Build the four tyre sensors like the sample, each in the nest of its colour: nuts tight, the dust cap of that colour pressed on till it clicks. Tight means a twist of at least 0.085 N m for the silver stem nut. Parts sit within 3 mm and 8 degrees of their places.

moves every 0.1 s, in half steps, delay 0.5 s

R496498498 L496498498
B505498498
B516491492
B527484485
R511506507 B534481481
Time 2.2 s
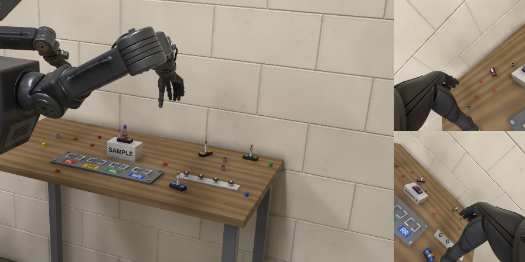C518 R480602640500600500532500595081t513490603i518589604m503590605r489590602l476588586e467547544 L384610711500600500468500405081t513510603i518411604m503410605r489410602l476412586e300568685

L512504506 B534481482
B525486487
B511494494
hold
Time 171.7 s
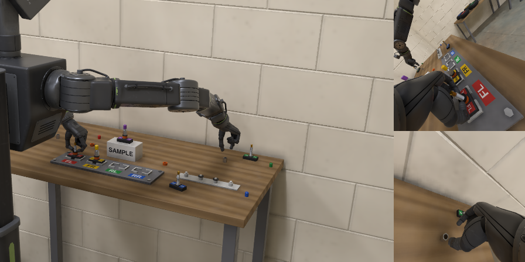C518 R536660700500600500581500558017t513518605i513560605m505537562r492533556l482533550e492591618 L399666686499600500407499538012t514479591i515446591m505463555r492465548l482465544e315583702

Lm500500501
Lm500500501l500500501
Ll500500501
hold
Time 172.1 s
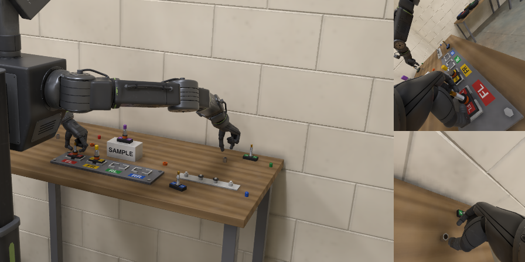C518 R536660700500600500581500558017t513518605i513560605m505537562r492533556l482533550e492591618 L399666686499600500407499538016t514481591i514441591m505463561r492466553l482466548e315583702

R496506498 L499492498
R492520497 L499478498
R489534496 L497462497
R492540497 L497448497
R495540497500502500500 L497442497e486468496
R496536498 L499440498e486468496
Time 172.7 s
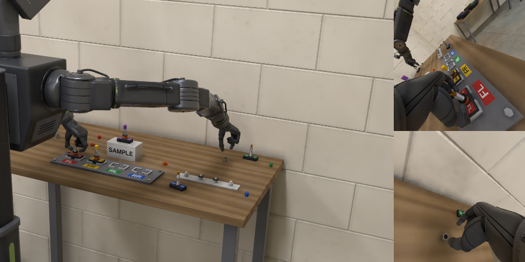C518 R536660700500600500581500558017t513518605i513560605m505537562r492533556l482533550e492592618 L399666686499600500407499538016t514481591i514441591m505463562r492466556l482467550e315583702

R496526498t500506500i500495500 L490440501500496497500e475468493
L474440504499488493500e451470487
Rt500506500i500495500 L447444512498478489500e418476476
R496498498t500505500i500494500 L416456520495470485500e381490461
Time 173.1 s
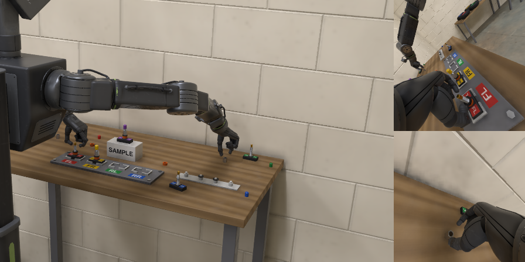C518 R536666699500600500581500558017t513518605i513560605m505537562r492533556l482533550e492594619 L399660686499600500407499537016t514481591i514441591m505463562r492466556l482467550e313581702

Rt500505500i500495500 L392472525496464483500e355518443
Rt500505500i500494500 L379488528496462480500e340546422
Rt500505500i501494500 L379506528496462480500e348556410
Rt500503499i501496499r500500499 L388522526496464483500e370564406
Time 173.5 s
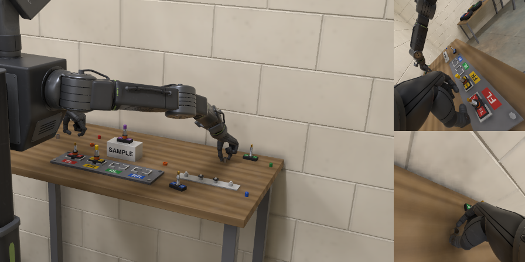C518 R536670699500600500582500557010t513524605i513556606m505537562r492533556l482533550e490597620 L395649687503600501405502532016t514481591i514441591m505463562r492466556l482467550e305573699

Rt500508497i501492497m500500498r500500498l500500499e498500510 L409532521497468487500e406550420
Rt501513495i502488495m500500497r500500497l501500498 L440536513496476490500
L467530508499484493500
Rt502513496i502487496m500500497r500500497l501501498
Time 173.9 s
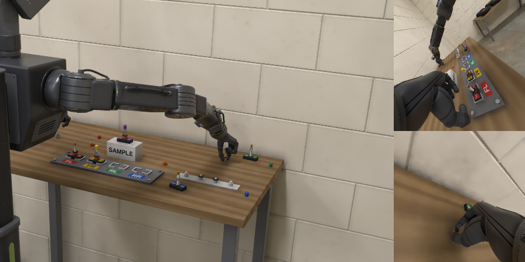C518 R535670699500600500582500558004t513527605i513551606m505537562r492533556l482533550e490597620 L377645692514599500402514512016t514481591i514441591m505463562r492466556l482467550e280578688

Rl501500498 L494508500
Rm500500497r500500498l500500498
R499492496i502487495r500500498l500500498
R499480496
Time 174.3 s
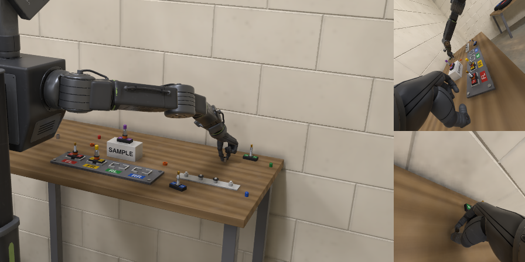C518 R535670699500600500582500557002t513528604i514550606m505537560r492533553l483533548e490596621 L366651695521598501402521496016t514481591i514441591m505463562r492466556l482467550e268585677

R497464497500496500500m500500498r499500498l500500498
R493446498500492500500
R479426497500484500500
R458406494500476500500m500500498r500501499l500501499
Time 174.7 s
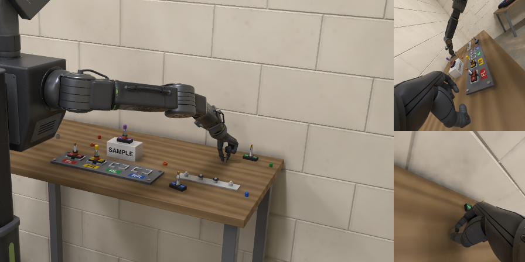C518 R535670699500600500582500558003t513528604i513550606m505537557r492533551l483533546e490596621 L365652695522598501402522495016t514481591i514441591m505463562r492466556l482467550e267586676

R434396491500470500500e527440445
R409398489500468500500
R389410488498466501500
R376424486498466501500m500501499r500501499l500501499
